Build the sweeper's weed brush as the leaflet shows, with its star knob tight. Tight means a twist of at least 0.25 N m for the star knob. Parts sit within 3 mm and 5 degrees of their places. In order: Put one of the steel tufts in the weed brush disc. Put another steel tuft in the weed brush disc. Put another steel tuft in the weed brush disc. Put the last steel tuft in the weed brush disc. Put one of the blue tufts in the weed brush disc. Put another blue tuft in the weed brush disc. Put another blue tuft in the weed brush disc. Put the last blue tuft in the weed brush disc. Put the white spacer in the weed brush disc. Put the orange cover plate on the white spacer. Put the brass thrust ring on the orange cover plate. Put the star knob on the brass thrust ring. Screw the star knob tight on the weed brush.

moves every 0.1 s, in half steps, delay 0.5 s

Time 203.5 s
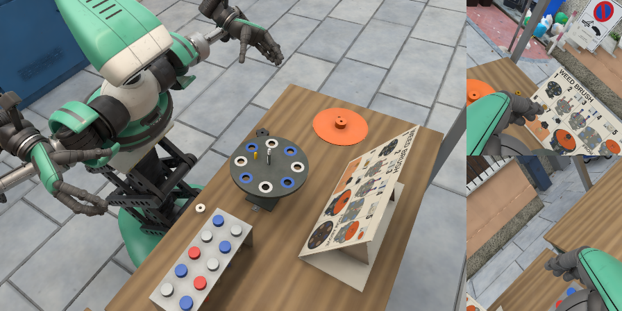C549 R430629352589543516510517402096t515488623i521606624m504606625r487607622l472604602e329669367 L513637459517544412406480471096t515512623i521394624m504394625r487393622l472396602e495663560

hold
R498492501e491484511 L498492501
R497478502e472460530 L497476502e506488491
R493458504499500498500e464434540 L495456503499500498500e514482481
R493446504e467422536 L495444503e519476471
R497446502e472422530 L498448501e508468480
R502458499e476430525 L499458498e499466491
R502462496e478432524 L503464498e498468494
R503462498e481434522 L503462498e499470491
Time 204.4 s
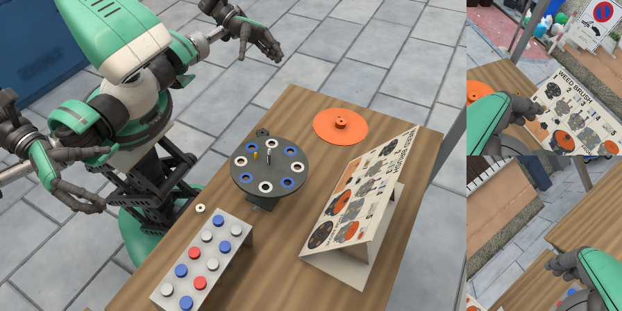C549 R430626352589543516510517402096t515488623i521606624m504606625r487607622l472604602e327666369 L513634459517544412406480472096t515512623i521394624m504394625r487393622l472396602e495662559

R503470498e479436526 L503472498501500502500e496476493
R503486498501500502500e480448525 L503488498e495488496
Re488472518
R502506499
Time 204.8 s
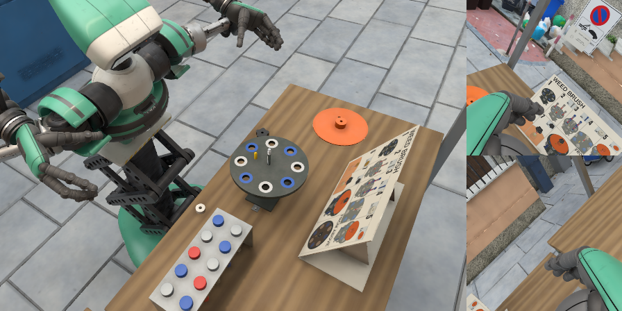C549 R429616353589543516510516402096t515488623i521606624m504606625r487607622l472604602e321651376 L512624459518544412406481472096t515512623i521394624m504394625r487393622l472396602e497657556

hold
hold
hold
Rm500499500
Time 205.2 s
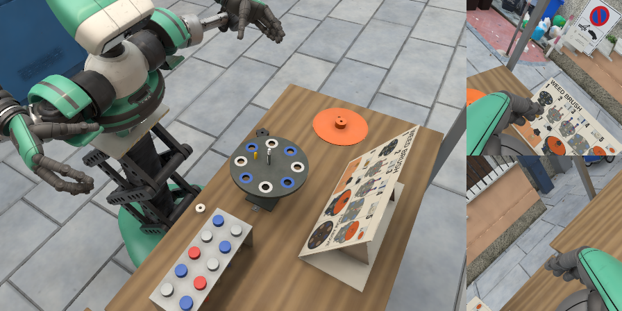C549 R430611352589543516510517402096t515488623i521606624m504606625r487607622l472604602e317638380 L513620459517544412406480472096t515512623i521394624m504394625r487393622l472396602e497652554

Ri498500500m500488501r500494501l500499500
Ri496500500m500457488r500467498l502482507
Ri495500500m501443464r502439474l505451500
Rm502458455r502446453l507438474
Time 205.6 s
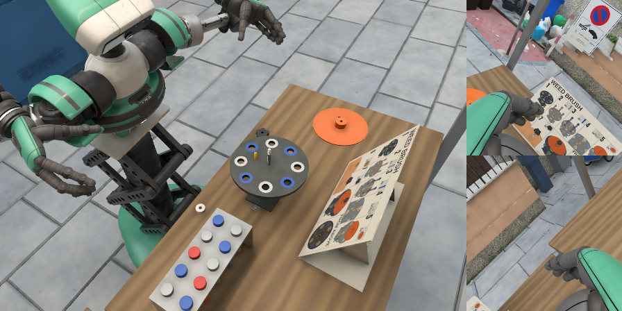C549 R431612352589543516510517402096t515488623i521606624m504606625r487607622l472604602e317637381 L514620459517544412406480472096t515512623i521394624m504394625r487393622l472396602e497652554

Ri498500500m502482467r504472453l505458452
Rl503486463
Rm500498493r500499492l500502483
Rr500500498l500501496
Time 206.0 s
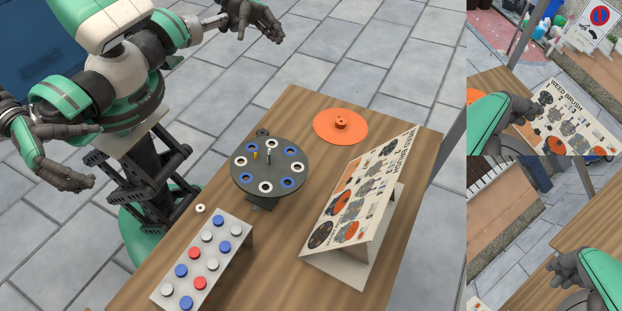C549 R430611352589543516510517402086t515488623i518605624m504574619r487582622l473592607e317637381 L513620459517544412406480472096t515512623i521394624m504394625r487393622l472396602e497652554

Rm500500497r500501496l501500496 L507504503503502498500
L518512510509506492500
Rr500500498 L531522518516510487500e458496552
Rr500500499 L535526525519514485500
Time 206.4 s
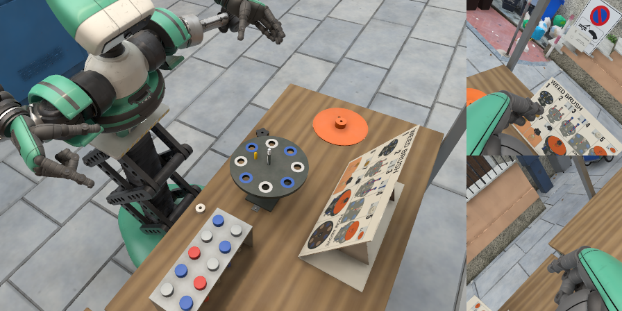C549 R430611352589543516510517402072t515488623i515605624m506544578r490540570l478538564e317637381 L513620459517544412406480472096t515512623i521394624m504394625r487393622l472396602e497652554

L534528526521516484500e454506547
L530532528523518480500e478550514
L533544538530524476500e493598483
L537556552536526471500
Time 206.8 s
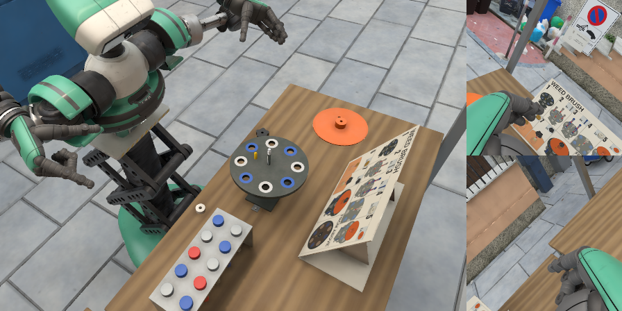C549 R430612352589543516510517402072t515488623i515606624m506543574r490540567l479539559e317637381 L516622460517547413405485473096t515512623i521394624m504394625r487393622l472396602e495653556

L535560561541528468500
L531560561543530467500
L524560558543530467500
L523562557541530468500
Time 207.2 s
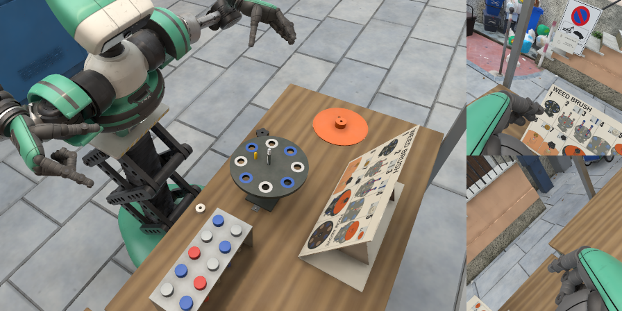C549 R430611352589543516510517402072t515488623i515606624m506543574r490540566l479539559e317637381 L522628466513558419401500484096t515512623i521394624m504394625r487393622l472396602e487655565

L524562554540530466500
L525562553542530465500
L525560553543530467500
L524560554543530467500
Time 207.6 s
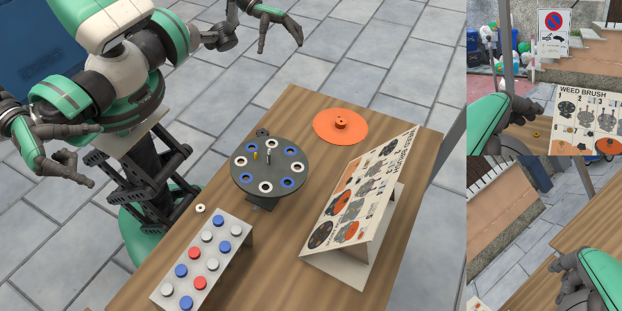C549 R430611352589543516510517402072t515488623i515606624m506543574r490540566l479539559e317637381 L529641478513575435403523507096t515512623i521394624m504394625r487393622l472396602e483677560

L525562553541532468500
L527564552541532468500
L527562552541530468500
L527560552540530466500
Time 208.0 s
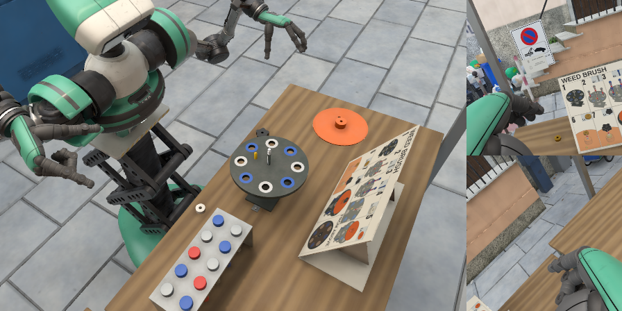C549 R430611352589543516510517402072t515488623i515606624m506543574r490540566l479539559e317637381 L534653490520586454414538534096t515512623i521394624m504394625r487393622l472396602e474689559

L525554546536528471500
L521546539530522476500
L517534529524516482500
L510524519516510487500
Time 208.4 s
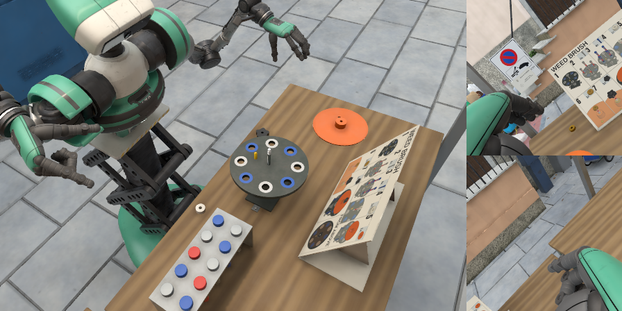C549 R430611352589543516510517402072t515488623i515606624m506543574r490540566l479539559e317637381 L539666501532591473434542562096t515512623i521394624m504394625r487393622l472396602e465695559

L506510508508506494500
L502504503
hold
hold
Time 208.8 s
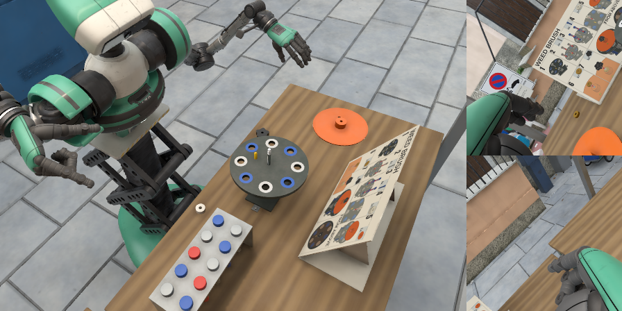C549 R430611352589543516510517402072t515488623i515606624m506543574r490540566l479539559e317637381 L545676510546588487454536581096t515512623i521394624m504394625r487393622l472396602e458698559

hold
R501498502502500499500
R511498509508496494500
R528496520518488488500
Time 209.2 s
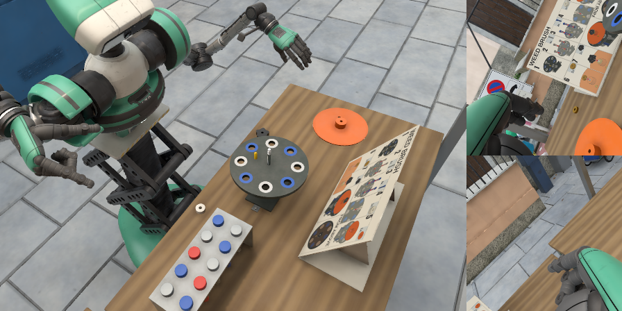C549 R430611352589543516510517402072t515488623i515606624m506543574r490540566l479539559e317637381 L546679512549587490458533584096t515512623i521394624m504394625r487393622l472396602e456698560

R544494533530482480500e513500480
R557486546542476472500e518498473
R567478559556472465500e523500466
R572468565573468462500e531502456
R573458564589466460500e536504450
R571448556605466459500e546506446
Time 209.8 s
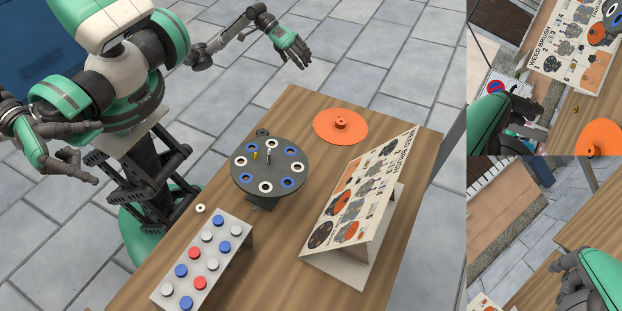C549 R433611354590539522514522403072t515488623i515606624m506543574r490540566l479539559e318637380 L546678512549587490458533584096t515512623i521394624m504394625r487393622l472396602e456698560

R570442540621468461500e552510444
R568442515635472468500
R569454485648476477500
R578476458658480485500
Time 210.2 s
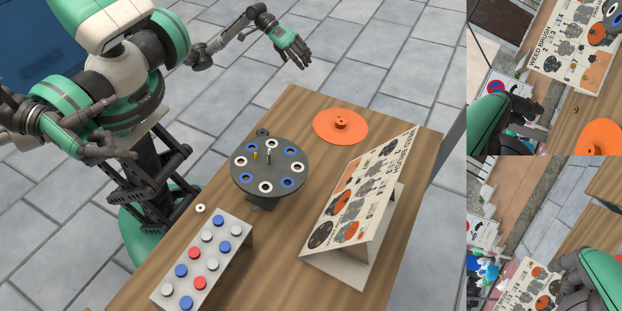C549 R443607364589512543534544417072t515488623i515606624m506543574r490540566l479539559e322637373 L546678512549587490458533584096t515512623i521394624m504394625r487393622l472396602e456698560

R589512434664486497500
R600556422667490510500
R605604423667496521500
R607652441663504533500
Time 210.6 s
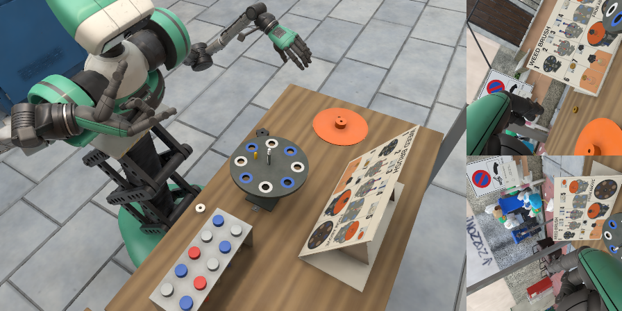C549 R458593374571446545566574485072t515488623i515606624m506543574r490540566l479539559e332639362 L546679512549587490458533584096t515512623i521394624m504394625r487393622l472396602e456698560

R598692467656510543500
R582718501645514553500
R557726532631516560500e577532485
R531716554610518564500e571528491
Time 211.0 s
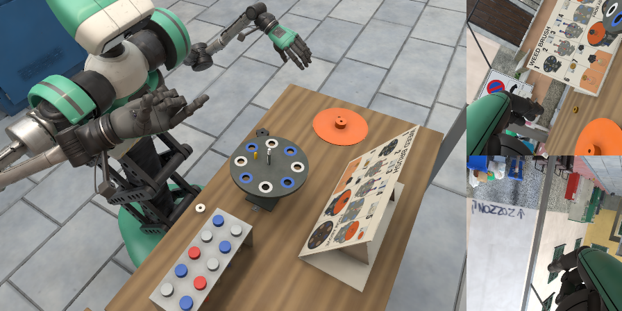C549 R472591362566426486567549556072t515488623i515606624m506543574r490540566l479539559e347643352 L546678512549587490458533584096t515512623i521394624m504394625r487393622l472396602e456698560

R505688554581520564500e563530497
R488648544550518561500
R479610530529510555500
R477580523516504547500e538522504
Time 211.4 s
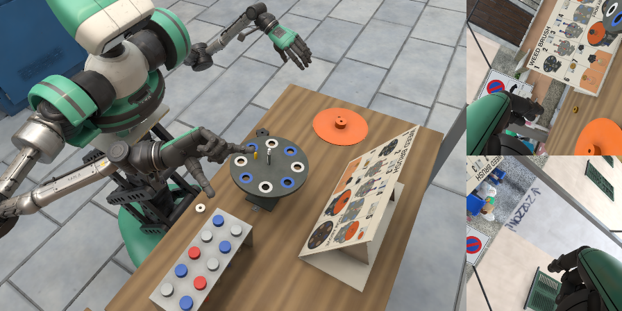C549 R495630350573504432567480571072t515488623i515606624m506543574r490540566l479539559e364650346 L546678512549587490458533584096t515512623i521394624m504394625r487393622l472396602e456698560

R477560520511500538500
R481544518507498529500
R486526512505498518500
R493512507502500511500
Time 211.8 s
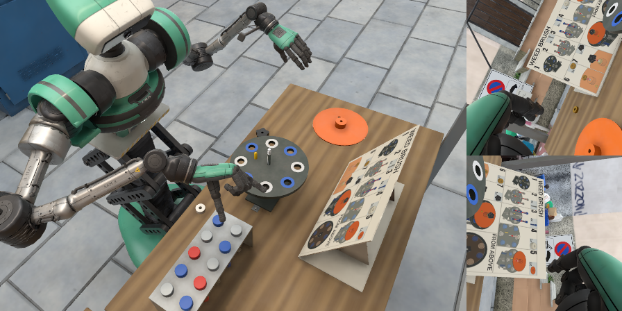C549 R498671360548569446585476546072t515488623i515606624m506543574r490540566l479539559e376656345 L546678512549587490458533584096t515512623i521394624m504394625r487393622l472396602e456698560

hold
hold
hold
R502504499t500505501i500495501
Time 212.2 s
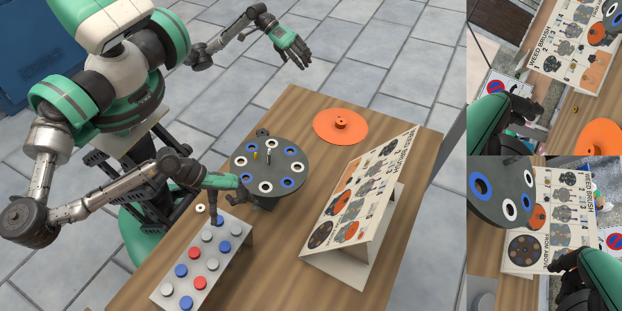C549 R492686365526584453590497544072t515488623i515606624m506543574r490540566l479539559e382659345 L546679512549587490458533584096t515512623i521394624m504394625r487393622l472396602e456698560

R501512497t500511502i500490502
R502518496t500512501i500488501
R502520496t500512500i500487500
R503522498t500510500i500489500
R502524496t500511500i500488500
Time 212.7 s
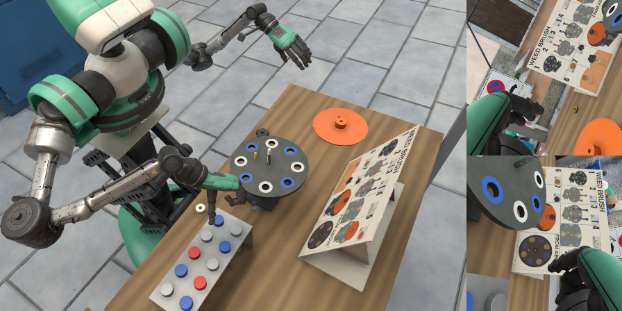C549 R491687366522586454590500544072t515488623i515606624m506543574r490540566l479539559e383660345 L546678512549587490458533584096t515512623i521394624m504394625r487393622l472396602e456698560

R502524496t500512500i500488500
R502524496t500510500i500494500
R502524496t500508500i500495500
R502526496t500506499i500490499m500500499r500500499
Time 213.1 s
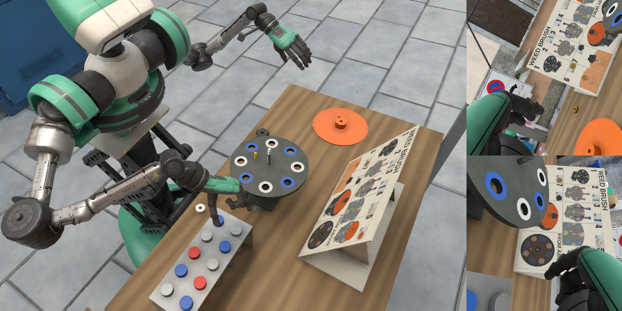C549 R492690365522586454590500544051t515501625i515591625m506543574r490540566l479539559e383661345 L546678512549587490458533584096t515512623i521394624m504394625r487393622l472396602e456698560

R502524496t500499500i500498500m500501500r500500499
R502522499t500503499i500496499m500501500
R502518499t500499500i500503500m500500501r500500501
R500518500
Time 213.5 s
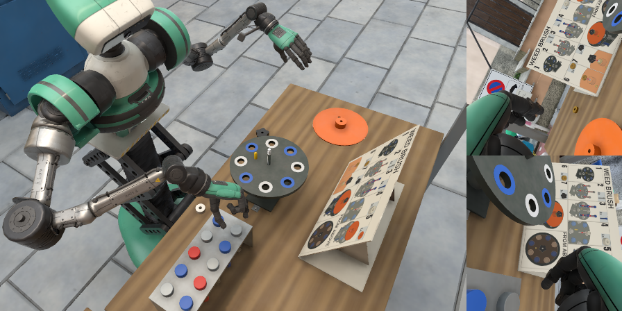C549 R492695365522586454590500544030t515515625i515577625m506543574r490540566l479539559e382662346 L546678512549587490458533584096t515512623i521394624m504394625r487393622l472396602e456698560

R500516500
R500516500
R500514500
R500514500
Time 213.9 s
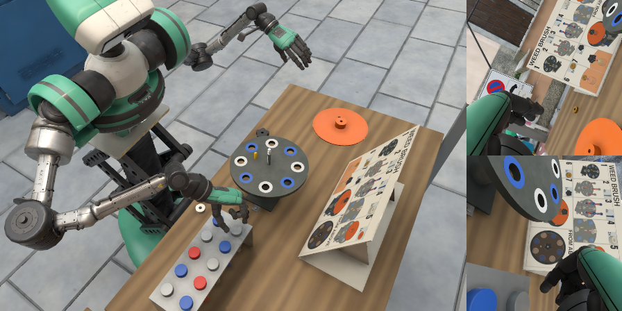C549 R493700364522586454590500544024t515519624i515572625m506544574r490540566l479539559e382664346 L546678512549587490458533584096t515512623i521394624m504394625r487393622l472396602e456698560

R500512500
R500510500
R500506500
hold
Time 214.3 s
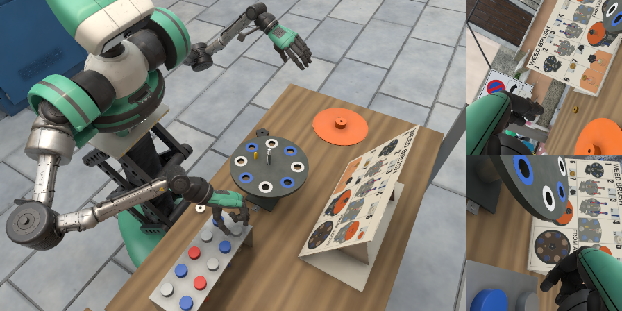C549 R493704364522586454590500544025t515519624i515574625m506544575r490540566l479539559e382665346 L546678512549587490458533584096t515512623i521394624m504394625r487393622l472396602e456698560

hold
R499502498t500505500i500496500
R499504498
Rt500505500
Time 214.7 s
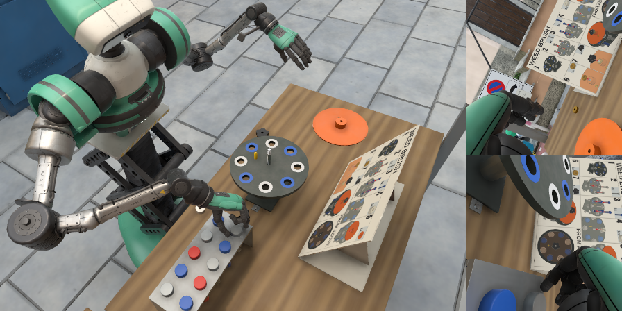C549 R493706364522586454590500544025t515519624i515574625m506544575r490540567l479539559e382666347 L546678512549587490458533584096t515512623i521394624m504394625r487393622l472396602e456698560

Rt500504500i500496500
Rt500499500i500496500
Ri500496500
Ri500495500
Ri500495500
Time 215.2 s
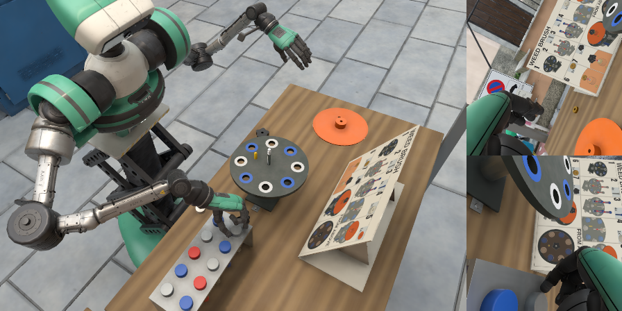C549 R493707364523586454590500544021t515522624i515572625m506544575r490540567l479539559e382666347 L546678512549587490458533584096t515512623i521394624m504394625r487393622l472396602e456698560

Ri501494500
Ri501493500
Ri501493500
Rt501504500i501495499m500500499r500500499
R499504498501500502500t501509499i502490497m500500497r500500498l500501499
R499500498t501514497i502486495r500500497l500500497
R499480498t501514497i502486495m500500497r500500497l501500497
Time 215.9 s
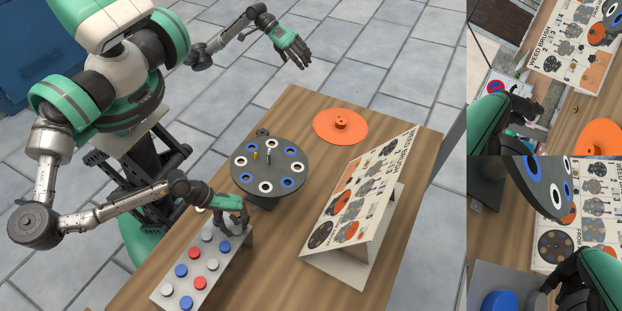C549 R493707364523586454590500544019t515522624i514568626m506543575r490540567l479539559e382666347 L546678512549587490458533584096t515512623i521394624m504394625r487393622l472396602e456698560

R499454498t501515497i502485496m500500497r500500497l501501497
R500418500t501514497i502487497m500500497r500500497l501501498
R500398500t501516496i502486496m500500497r500500497l500500498
R500386500m500500497r500500497l500500498
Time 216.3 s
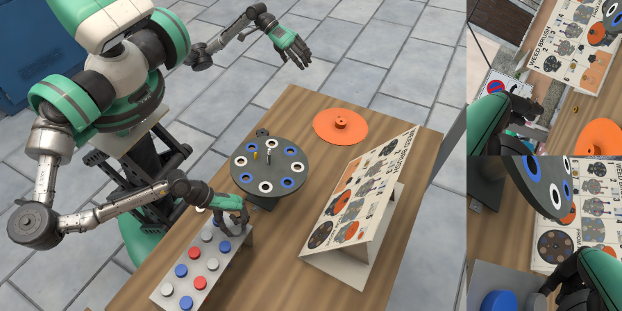C549 R493707364523586454590500544016t515523624i515565626m506544573r490540566l479539559e382666347 L546678512549587490458533584096t515512623i521394624m504394625r487393622l472396602e456698560

R500386500m500500497l500500498
R503386501m500500497r500501497l500501498
R510390508
R528410527498496501500m500500497l500501499
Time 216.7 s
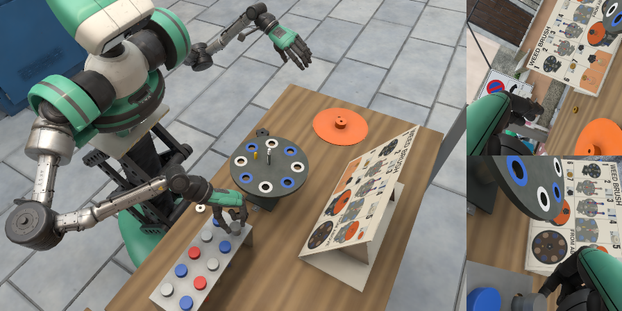C549 R493701363522586454590500544015t515523624i515564625m506544570r490540562l479540555e382664346 L546678512549587490458533584096t515512623i521394624m504394625r487393622l472396602e456698560

R549436552498492501500m500501498r500501499l500501499e576476510
R566468571500488500500
R573490579500486500500
R576502582500484500500r499501499
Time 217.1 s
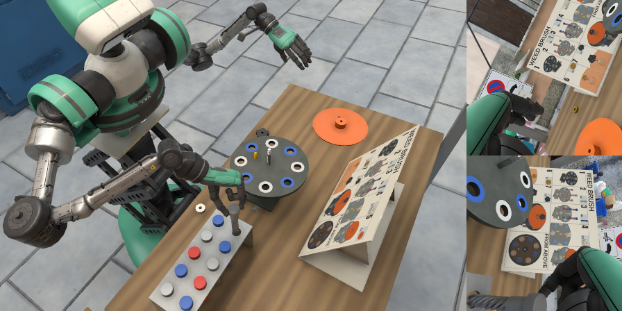C549 R493677364523586455590500544015t515524624i515564626m507544566r490540559l479540553e386658345 L546678512549587490458533584096t515512623i521394624m504394625r487393622l472396602e456698560

R574502583499484498500
R576500582499486498500
R576502582499486498500
R575502580501486497500e572490551
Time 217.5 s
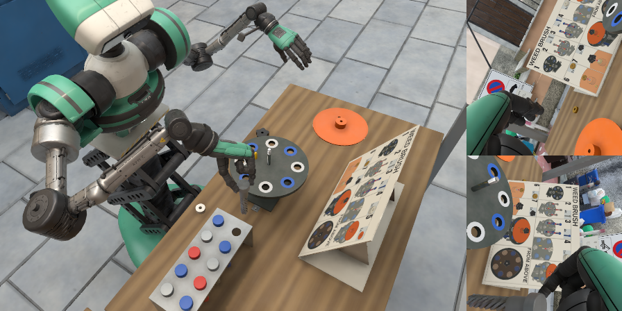C549 R501663372524586456587500549015t515524624i515564626m507545563r490541557l478541551e400653347 L546679512549587490458533584096t515512623i521394624m504394625r487393622l472396602e456698560

R573502581501484497500e567488554
R571500578501486497500e565486558
R567504573500486500500
R555506557500490500500
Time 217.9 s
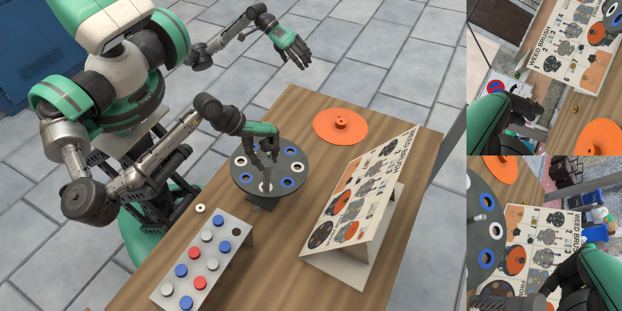C549 R517663389528586458582501557015t515524624i515564626m507545563r490542556l478542551e418653355 L546678512549587490458533584096t515512623i521394624m504394625r487393622l472396602e456698560

R537508538501492497500
R517506518501496497500
hold
L497498499
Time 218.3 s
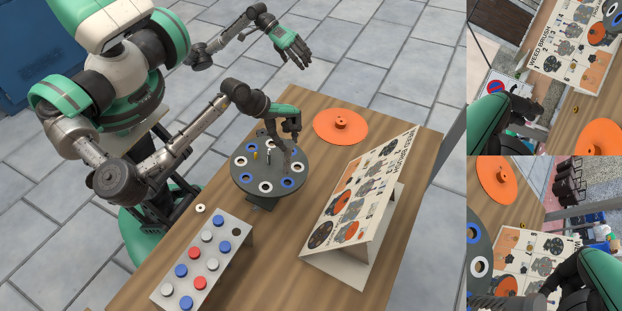C549 R532664405533586461576501565015t515524624i515564626m507545563r490542556l478542551e432650366 L546678512549587490458533584096t515512623i521394624m504394625r487393622l472396602e456698560

hold
hold
R499520506498500497500
R497540509498500494500
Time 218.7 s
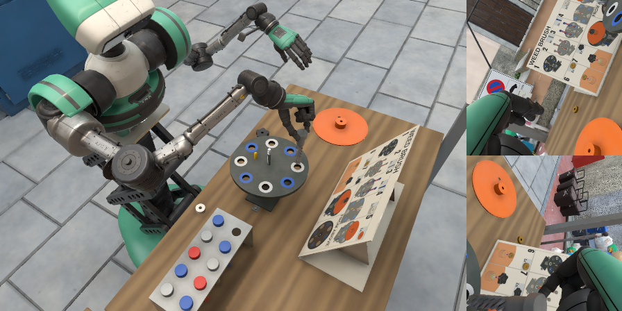C549 R540666414535586463572501569015t515524624i515564626m507545563r490542556l478542551e439650374 L546679512548587490458533584096t515512623i521394624m504394625r487393622l472396602e456698560

R496556508498500494500
R497556502
R497572499
R500586500
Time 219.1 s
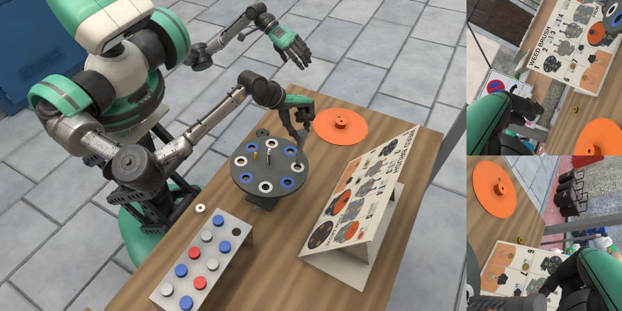C549 R540666414535586463572500569015t515524624i515564626m507545563r490542556l478542551e439650374 L546678512549587490458533584096t515512623i521394624m504394625r487393622l472396602e456698560

R498594501e489538498
R498588501
R498570501
R498552501
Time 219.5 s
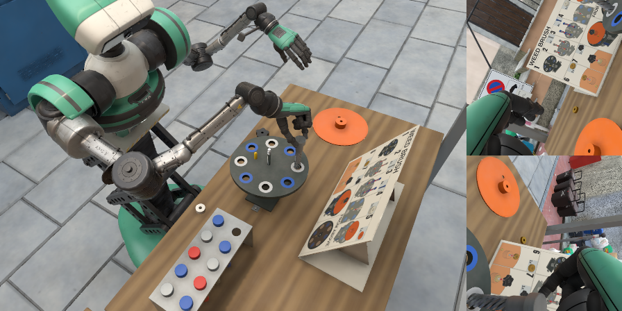C549 R540675415538584462572499569015t515524624i515564626m507545563r490542556l478542551e437656372 L546678512549587490458533584096t515512623i521394624m504394625r487393622l472396602e456698560

R498528501
hold
hold
hold
